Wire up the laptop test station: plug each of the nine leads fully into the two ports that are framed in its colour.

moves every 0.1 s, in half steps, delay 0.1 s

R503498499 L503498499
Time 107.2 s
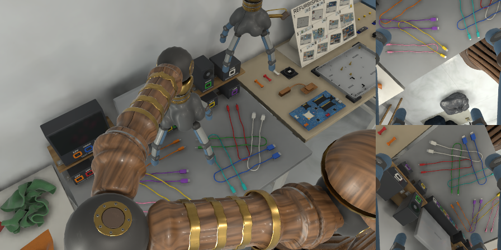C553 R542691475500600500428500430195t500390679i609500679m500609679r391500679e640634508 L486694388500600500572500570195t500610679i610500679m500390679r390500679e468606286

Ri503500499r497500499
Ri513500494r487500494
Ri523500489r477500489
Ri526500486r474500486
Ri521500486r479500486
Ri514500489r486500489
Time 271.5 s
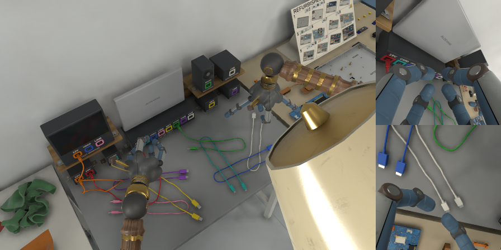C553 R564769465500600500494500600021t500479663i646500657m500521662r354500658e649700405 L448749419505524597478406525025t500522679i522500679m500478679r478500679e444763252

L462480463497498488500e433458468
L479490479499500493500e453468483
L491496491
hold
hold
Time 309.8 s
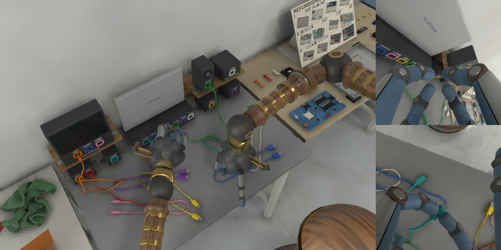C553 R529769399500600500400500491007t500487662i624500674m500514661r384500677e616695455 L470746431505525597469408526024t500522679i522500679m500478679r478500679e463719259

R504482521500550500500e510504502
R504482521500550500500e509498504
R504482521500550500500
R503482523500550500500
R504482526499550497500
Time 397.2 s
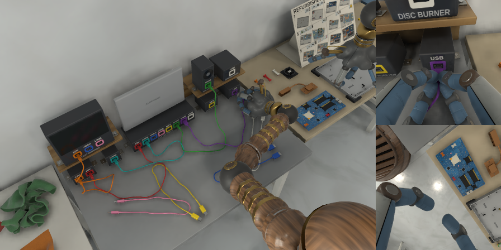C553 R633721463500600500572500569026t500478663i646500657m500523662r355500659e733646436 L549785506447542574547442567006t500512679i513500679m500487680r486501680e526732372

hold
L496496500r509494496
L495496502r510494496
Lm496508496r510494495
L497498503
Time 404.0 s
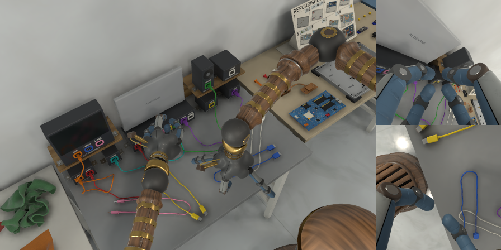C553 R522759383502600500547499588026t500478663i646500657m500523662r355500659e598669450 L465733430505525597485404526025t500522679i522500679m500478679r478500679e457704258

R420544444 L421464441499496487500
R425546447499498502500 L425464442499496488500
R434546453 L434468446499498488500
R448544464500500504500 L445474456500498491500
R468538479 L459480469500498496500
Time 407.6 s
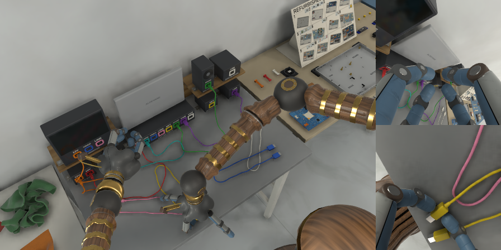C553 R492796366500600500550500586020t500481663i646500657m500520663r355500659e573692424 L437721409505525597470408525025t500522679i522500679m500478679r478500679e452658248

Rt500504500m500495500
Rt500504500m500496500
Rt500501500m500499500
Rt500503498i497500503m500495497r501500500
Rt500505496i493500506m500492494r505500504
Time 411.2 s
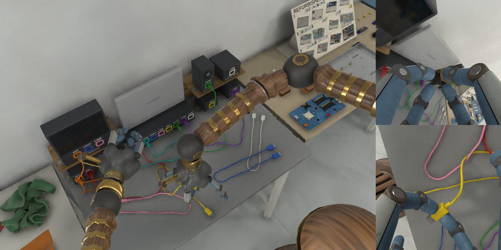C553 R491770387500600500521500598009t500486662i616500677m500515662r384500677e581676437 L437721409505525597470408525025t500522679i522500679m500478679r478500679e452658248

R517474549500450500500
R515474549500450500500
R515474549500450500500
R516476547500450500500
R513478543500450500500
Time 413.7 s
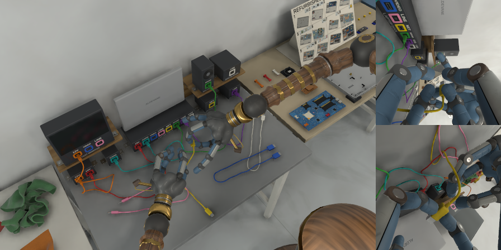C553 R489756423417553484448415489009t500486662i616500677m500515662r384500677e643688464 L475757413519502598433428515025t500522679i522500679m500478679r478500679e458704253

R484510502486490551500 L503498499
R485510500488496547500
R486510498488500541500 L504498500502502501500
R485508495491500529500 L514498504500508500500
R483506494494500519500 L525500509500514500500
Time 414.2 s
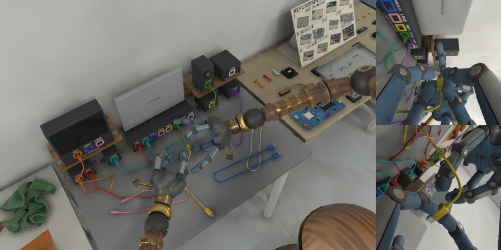C553 R484756423405511471490401496009t500486662i616500677m500515662r384500677e650716454 L475757413520502598433427515025t500522679i522500679m500478679r478500679e458704253

R490502498 L528500510500510500500
R498502499498502504500 L525500509
L523496504
L517498501
hold
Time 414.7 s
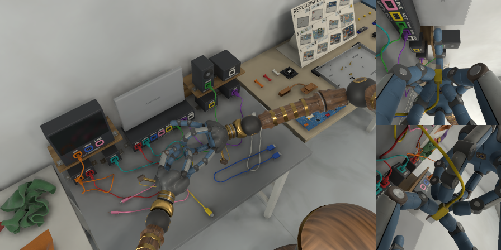C553 R481757422404501471499400499009t500486662i616500677m500515662r384500677e648723450 L481757415526502596434428520025t500522679i522500679m500478679r478500679e456702258

L504498502m501500500
hold
hold
L503498499500502496500t500498500i498500500m500502500r502500500
L500498500501504492500t500492500i492500500m499508500r508500500
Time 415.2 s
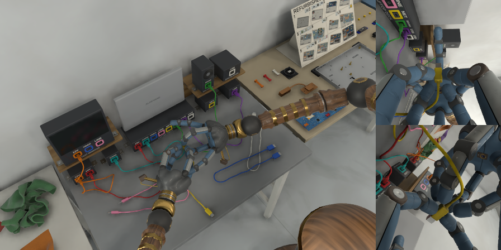C553 R481757422404502472499400499009t500486662i616500677m500515662r384500677e648723450 L482757416526502596434428520025t500522679i522500679m501478679r478500679e456703258

Lt500497499i498500499m499502499r502500499e490488522
Lt500493497i489500495m499511495r511500495
L504498500t500497500i496500500m500503500r503500500
Li498500502
L507498499t500499502i500500503m499495502r495500502
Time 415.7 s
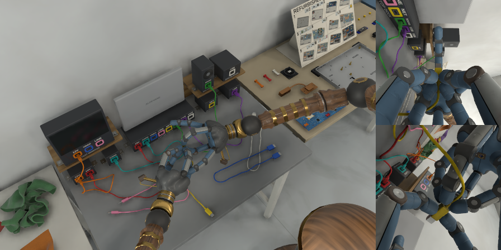C553 R481757422404502472499400499009t500486662i616500677m500515662r384500677e648723450 L481757416528500596432430520010t500514677i513500676m501485677r485500677e455701260

Lt500497499i495500498m499505498r505500498
Lt500490494i485500490m499516491r516499491
Rt500508494m499487490 Lt500493496i488500493m500514494r514499494
Rt500503498m500495497 Lm500511494
Rt500499500m500501500 Li492500495m499509495r510499495
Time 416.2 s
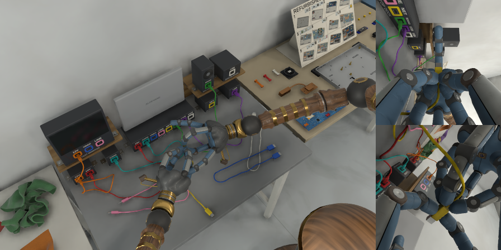C553 R481757422404502472499400499009t500486662i616500677m500515662r384500677e648723450 L482757415528500596432430520005t500511677i511500677m501486678r487501678e455701260

Rt500499500 Lt500494497i491500495m499511494r511499494
Rt500498500m500502500 Lt500493496i489500494m499512493r512499493
Rt500498500m500502500 Li488500494m499513493r513499493
Rt500494500i506500497m500505500r495500497 Lt500492496i487500493m499514492r514499492
Rt500493500i517500491m500506500r483500491 Lt500491495i486500492m499515491r515499491
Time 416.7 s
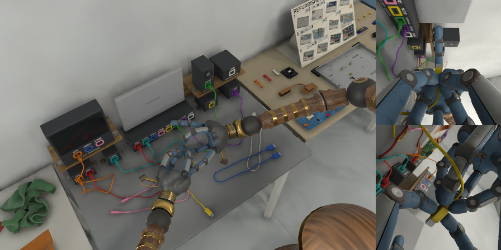C553 R481757422404502472499400499014t500484662i616500677m500518663r384500677e648723450 L482757415528500596432430520005t500511677i510500677m501487678r488501678e455701260

Ri520500488r481500489 Lt500490494i485500490m499516490r516498490
Ri519500488r482500489 Li484500490m499517490r517498490
Ri514500490r488500491
Ri509500493r489500491
Ri506500495
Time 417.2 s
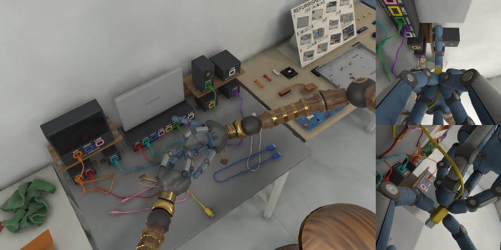C553 R481757422404502472499400499027t500477662i640500663m500523663r362500664e648723450 L482757416528500596432430520004t500510677i510500677m501487678r488501678e455701260

Lt500501501i500501500m499501500r501499500
Rr498500498 Lt500496498i493500496m499508496r508499496
Lt500491495i486500492m499515491r516499491
Lt500489493i483500490m499518489r518499489
R504498500 Lt500490494i484500491m499517490r517499490
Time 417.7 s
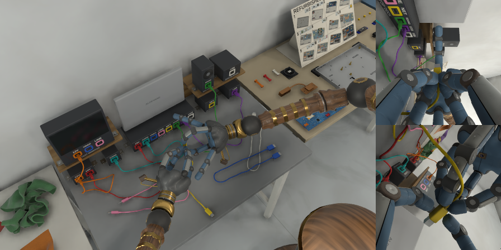C553 R481757422404502472499400499027t500477662i646500658m500523663r355500658e648723450 L482757416528500596432430520005t500511678i511500677m501487678r488501678e455701260

R514498502 Li485500491m498516490r516499490
R526496505 Lt500491495
R533494508500498496500 Lt500501500i499501499m499501499r502499499
R539490511503498488500 Lt500497498i493501496m499508496r508499496
R540486509506500476500 Lt500492495i487500492m499514492r514499492
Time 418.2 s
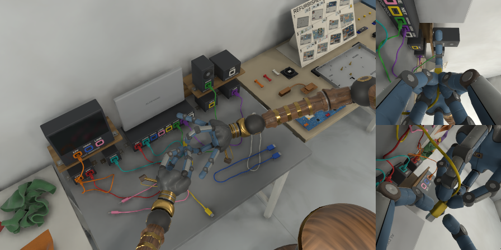C553 R485757423404503471497400499027t500477662i646500658m500523663r354500658e652721451 L482757416528500596432430520005t500511678i510500678m501487678r488501678e455701260

R541482507509502465500 Lt500493497i490500495m499511494r511499494
R542478508513508457500t500502499i498500502m500496498r502500502 Lt500493496i488500493m498512493r513498493
R542478508512514453500t500499500i500499500m499500500r499500500 Lt500491495i486500492m498515491r515498491
R541478505510520454500t500502499i498500501m500496498r501500501 Lt500490494i484500490m498517490r517499490
R540478503507526455500t500500501i501500499m500501501r499500499 Li485500491m499516491
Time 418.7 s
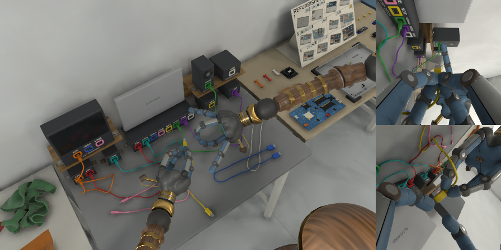C553 R497754427409537479464407492025t500478662i645500658m500522662r355500658e659700462 L482757416528500596432430520004t500511678i510500678m501487678r488501678e455701260

R540478503504532458500 Lt500491495r516499491
R538478504502536461500r497500497 L502496501i486501491m499515491r515499491
R533478504499538464500 L494494508498498505500t500492495i486501492
R533478504496538465500 L486492518497496512500i487500493m498514492r514499492
R533480504494540464500r496500496 L485492524494492524500t500492496
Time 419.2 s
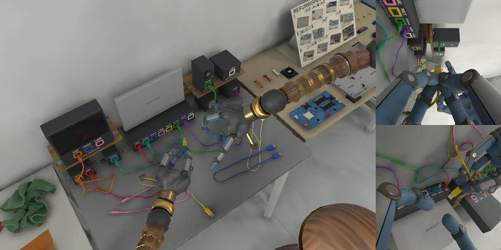C553 R509749429430571508430430509025t500477663i646500657m500522663r357500660e652686465 L481756417527502596434428520004t500511678i510500678m502487678r488501678e455701260

R532480506491540465500 L490494528492488533500i487500492
R532478506489540466500e438458501 L494494528490486542500t500491494i485500490m499516490r516499490
R534478507486540467500 L497496531488486545500t500490494i484501490m499517490r517499490
R535478505483540468500 L498500534486486546500i485501491m499516491
R534478507483540470500 L498504534486488546500i484501490m499517490
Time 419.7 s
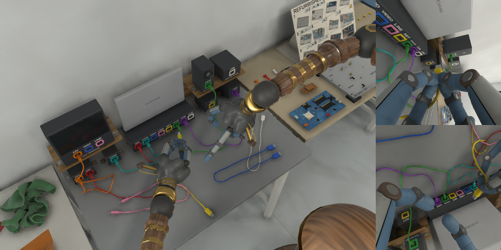C553 R520744432462590520421457544025t500477663i646500657m500522663r357500660e638675465 L477757426513518597460411522004t500510677i510499678m501487678r488501678e466721256

R533478508480540471500 L499510532486488546500
R533478510477540472500 L500514533485488548500e542570539
R535478509476542476500 L503518532485488548500t500499500i498500499m499503499r503499499e526550549
R538478508476544480500 L508520532484488545500t500496498i492500496m499509495r509499495e513534554
R540478509478546486500 L508526530484488545500t500491495i486500492m499515491r515499491e507524558
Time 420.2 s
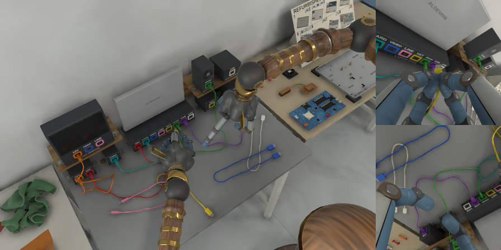C553 R530738434492599510438487578025t500477663i646500657m500522663r357500660e634671465 L475761435491534594500406534006t500511678i510500678m501486679r487501679e475737266

R542476510483546490500 L509530528483490547500i486500492m499515491
R544478509489548495500e531506505 L513534525481490546500t500492496i488500493m499513493r513499493e506520564
R546476510495552498500e537506506 L512538523480490544500t500493496i489501494m499512493r512499493e492502571
R547476508498552499500 L513540524480492544500t500494496i490501494m499511494r511499494e491498573
R544476509500550500500 L512542523480492544500t500494497i491501495
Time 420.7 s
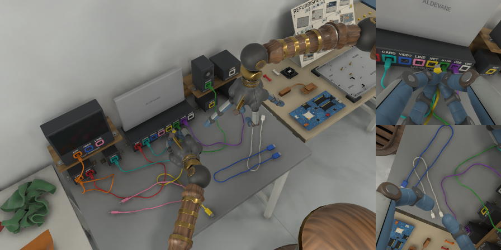C553 R541733437500600500476500597025t500477663i646500657m500522663r357500660e641671466 L476770441469541586531419550004t500511678i510499678m501487679r488501679e474739279

R542478508500550500500 L509550524483492538500t500495497m499510495r510499495e505506572
R541478505498552499500 L506554527485494528500t500494497r511499494e492490576
R539480506498552499500 L499546526e493488558
R536480507501550498500 L494532524498500504500t500495497i493500496m499509495r509499495
R535480505501550498500 L493514516
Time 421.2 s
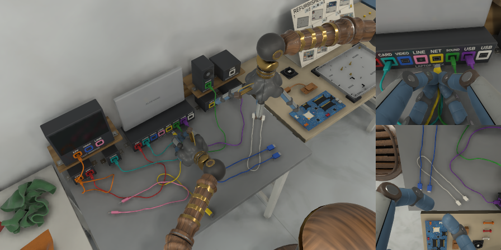C553 R553727439499600500526501597025t500477663i646500657m500522663r357500660e653669467 L476783448452541578549439562005t500511678i510500678m501487679r488501679e474739297

R532482501500550500500 L494502508500500500500t500496498i494500497m499507496r507499496
R530484502500546500500 L498498505t500497499i495500498m499506497r506499497
R526484505500540500500 L499500502t500498499i496500498m499505498r505499498
R523486504498530499500
R519490502498518499500e515480500
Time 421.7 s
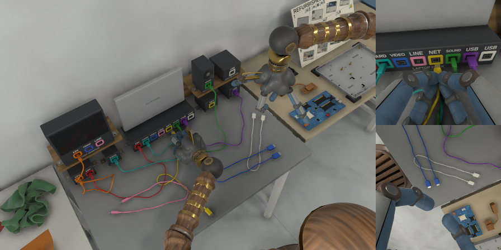C553 R561722441499600500566500575025t500477663i646500657m500522663r357500660e661666467 L474785451452540578549439562006t500512679i511500679m501486679r487501679e474739299

R512494499500508500500 Lt500501500i501500500m498502499r501498499
R505496498 Lt500500501m498503499
Lt500499500r502498499
Lt500499500m498504499
Lr504497498
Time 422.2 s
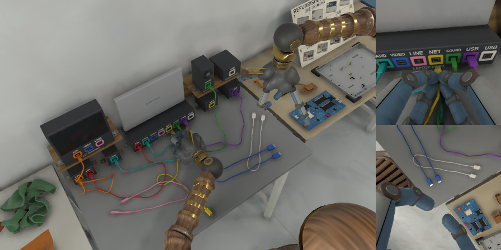C553 R564721441500600500572501569025t500477663i646500657m500522663r357500660e664663467 L474785451452540578549439562007t500513680i512500679m500486680r486501680e474739299

Lm499505498
Lr505497498
L499498497m499505497
Lm499506497r506496497
hold
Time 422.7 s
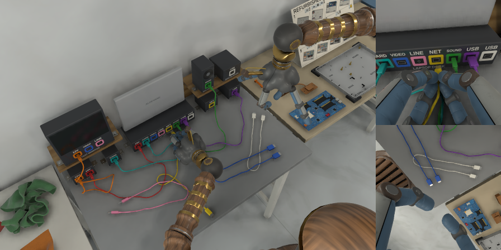C553 R564721441500600500572500569025t500477663i646500657m500522663r357500660e664663467 L474785451452540578549439562007t500513680i512500679m500486680r486501680e474739299

hold
L502496501499498506500m498507497r506496497
L501496503500496511500m498507496r506495496
L501496503499496513500
L501496503499496513500m498507496r507495496
L501496503499496513500
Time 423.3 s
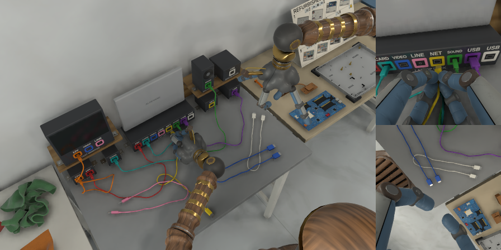C553 R564721441500600500572500569025t500477663i646500657m500522663r357500660e664663467 L474785452448538577552443564006t500513680i512500679m501487680r487501679e475739301

L501498503499496513500m498508496r507494496
L498498504r508494496
L498498505501500503500m497508495
L496498505
L497500503m497509495r508494496
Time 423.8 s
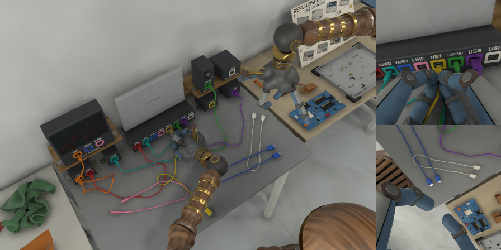C553 R564721442500600500572500569025t500477663i646500657m500522663r357500660e664663467 L473785453443534575555448565007t500513680i512500679m501487679r487501679e476740305

L497500503
hold
L500500500m497510495r509494496
L500500500
L501498503r509493495
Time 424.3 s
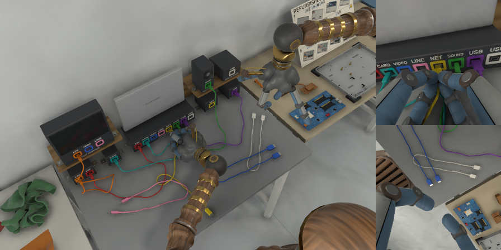C553 R564721442500600500572500569025t500477663i646500657m500522663r357500660e664663467 L472785454443534575555448565007t500513680i513500679m501486679r487501679e476740306

Lm496511495
L498496504m496511494
L497496503m495512494
hold
Lr509493494
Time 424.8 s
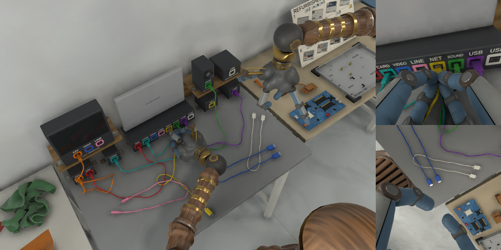C553 R564721441500600500572500569025t500477663i646500657m500522663r357500660e664663467 L472785455443534575555448565006t500513680i513500679m501487680r487501679e476739306

Lm495512493
hold
L499498502m495512493
L498498505m495512493
L495496506m495513493
L494496508r510492494
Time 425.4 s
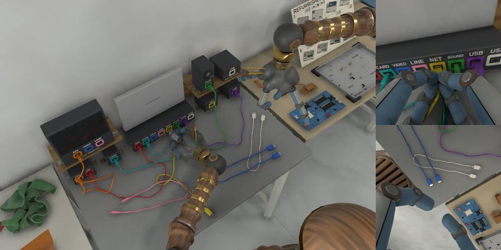C553 R564721441500600500572500569025t500477663i646500657m500522663r357500660e664663467 L472785455443534575555448565006t500513680i513500679m500487679r487501679e476739307

R499500497 L493498510
L491498511
L490498513r511492494
L487498514
L487498514m495514493
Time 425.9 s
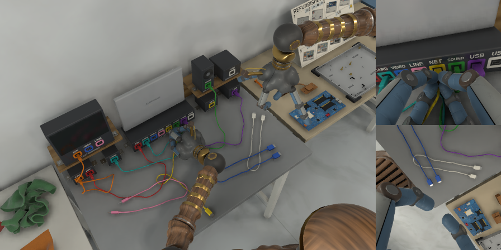C553 R563721441500600500572500569025t500477663i646500657m500522663r357500660e663663467 L471785457443535575555448565006t500513680i513500679m500487679r487501679e476739308

L489496515
L487494518r512492494
hold
R502500501 L486496516m495515492r512492494
L491496509r513492494
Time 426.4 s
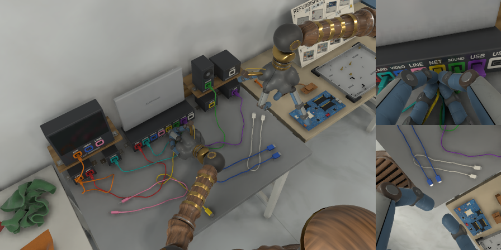C553 R563721441500600500572500569025t500477663i646500657m500522663r357500660e663663467 L471785457443535575554448566007t500513680i513500679m500486679r487500679e476738309

L497496503
L498496499m495516492
L499496497
Lm494517491
Lr513492493
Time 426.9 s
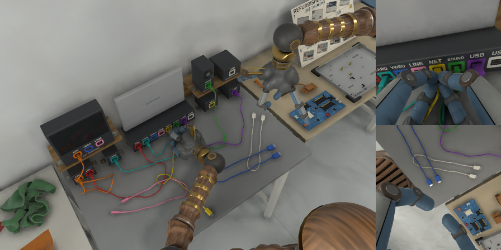C553 R563721442500600500572501569025t500477663i646500657m500522663r357500660e664663467 L471785457443534575555448565006t500513680i513500679m501487680r487500680e475739308

L499496502m494517490
hold
Lt500496500i496500500m497511495r508496496
L500496500t500494499i494500499m499505497r504499498
L501498498500500500500t500493499i494500499m499503498r502500499
Lt500492499i491501500m499503498e505504502
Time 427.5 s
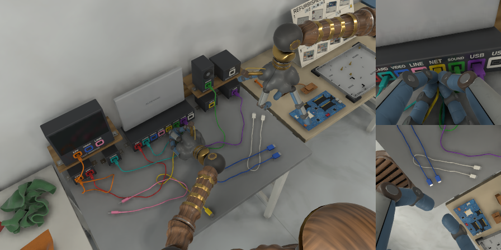C553 R563721441500600500572500569025t500477663i646500657m500522663r357500660e664663467 L471785456443534575555448565006t500511680i512499680m501486680r487500680e476739308

L500498500498500499500t500496499i495501500
L497498501494500495500t500510500i506502497m499499498r497500498
L496496505486500492500t500512498i513502497m499492497r490500497
L498494505479500488500t500513497i517501498m499487497r485500497e467450535
L500494504476500485500t500509498i512500499m499488499r485499498e456428548
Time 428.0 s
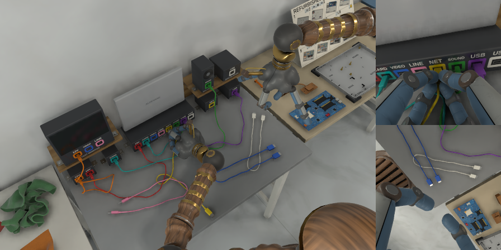C553 R563721441500600500572500569025t500477663i646500657m500522663r357500660e664663467 L470785457445542572552450569018t500519680i517500679m500482678r482500677e472733311

L499494502478500486500i506500500m500494501r488500500e456420550
R500498496 L500494500480500487500m500499502r492500501e463422549
R489500482 L503492499485500489500r495500502e474436539
R476504465 L503488499490500493500r498500502e483452528
R461518445 L505484494m500501500r500501502e487464518
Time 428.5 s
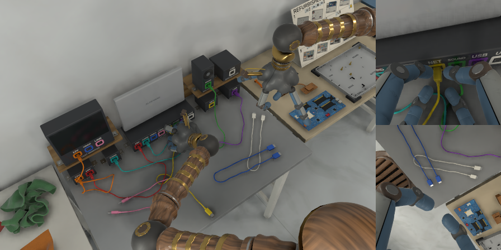C553 R562721440500600500572501569025t500477663i646500657m500522663r357500660e662663467 L470784458451559564547457577033t500526679i526500679m500473679r469500677e463717320

R447530432 L504480486r502501502e487468509
R439540420 L505476478499500497500r503501501
R436546414 L502468470502500496500r505500500
R435550411500500500500 L494462455506500492500r505500500
R435552411 L481460441512502488500t500497500i497500500m500503500r503500500
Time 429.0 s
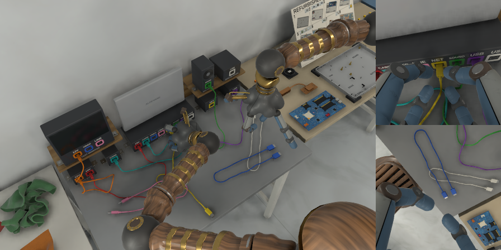C553 R548731421500600500572500569025t500477663i646500657m500522663r357500660e641667466 L472779453452561563546457577032t500526679i526500679m500474679r471500679e459710319

R436554414e404536474 L465460432517502481500i496500500m500504500r506500500
R436554414e408540470 L456462428520504476500t500495498i492500497m500507497r507500497
R437556415e411540464 L449464429520504474500t500499500i498500500m500502500r503500500
R438558417e413540459 L442468428522504475500r501500500
R439562420e416542453 L440472429522504475500i502500501
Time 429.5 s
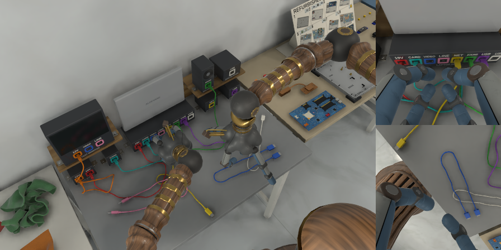C553 R529746397501600500572499569025t500477663i646500657m500522663r357500660e613675458 L462768435465558573538438568023t500522678i520500678m500479678r478500678e453707287

R441564421e418542448 L439472431520504474500
R442568424 L436474434520506474500
R445570427 L437478436520506474500
R454568437 L442482443518504475500
R465564451 L451484454516504479500
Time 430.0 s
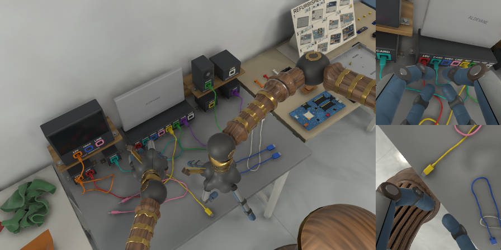C553 R512765375501600500572499569025t500477663i646500657m500522663r357500660e590686443 L445761417481549585523418552025t500523679i522500679m500478679r478500679e456700256

R478552470 L464486464510504487500
R491540487 L475490473505502494500
R499520497 L486492487
hold
L503498499
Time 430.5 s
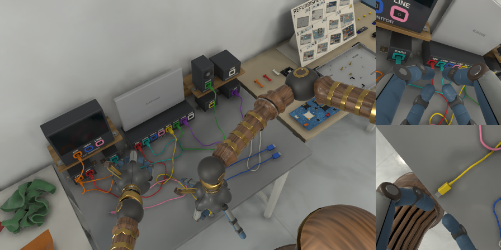C553 R506778367501600500572500569025t500477663i646500657m500522663r357500660e584693435 L436758408488543589514411544025t500523679i522500679m500478679r478500679e456690248

hold
hold
hold
L504498500
R504498502 L505498502
hold
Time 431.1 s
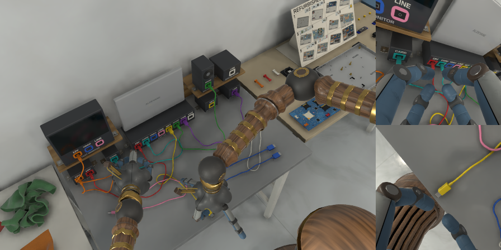C553 R506778367500600500572500569025t500477663i646500657m500522663r357500660e584693435 L436758408488543589514412545025t500523679i522500679m500478679r478500679e456690248

hold
hold
R497518507502502501500
R491538516502504501500
R492552512
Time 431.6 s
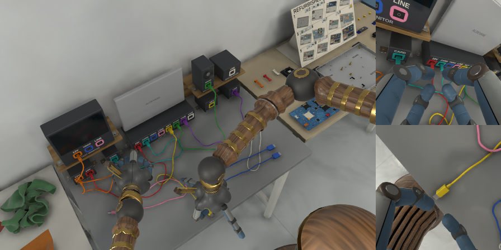C553 R505781369500600500573500568025t500477663i646500657m500522663r357500660e584694435 L436758408488543589514412545025t500523679i522500679m500478679r478500679e456691248

R497556507
R501548503
R504536502
R502524501
R503514499e501518492
